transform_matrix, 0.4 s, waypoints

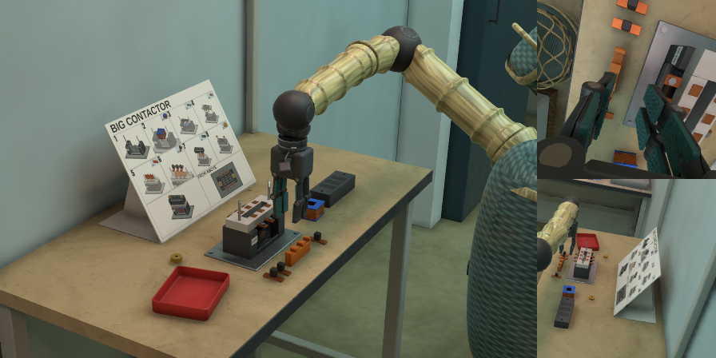R 588 106 116, 0 0 -100, 100 -8 0, 36. Camera -101 1670 937, 39 -83 -40, -90 -44 1
matrix: 0.079 0.997 0.004 0.588 0.997 -0.079 0.003 0.106 0.004 0.004 -1.000 0.116; gripper: 0.036

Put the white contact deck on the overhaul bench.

matrix: 0.079 0.997 -0.001 0.659 0.997 -0.079 -0.008 0.096 -0.008 0.000 -1.000 0.146; gripper: 0.074
